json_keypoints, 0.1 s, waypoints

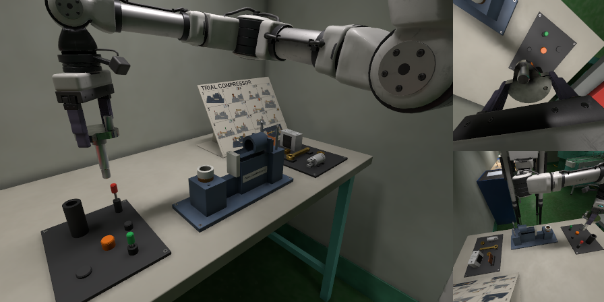R 670 337 229, 0 1 -100, -77 64 0, 81. Base. Camera 123 402 382, 75 -54 -38, -59 -81 -2
{"arm": {"points": [669.8, 335.8, 349.3, 709.2, 304.0, 229.2, 631.5, 369.2, 229.3]}, "base": [0.0, 0.0, 0.000]}

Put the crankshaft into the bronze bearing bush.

{"arm": {"points": [632.3, 215.2, 369.7, 675.4, 204.1, 249.7, 589.1, 226.3, 249.7]}, "base": [-0.7, 0.4, 0.000]}
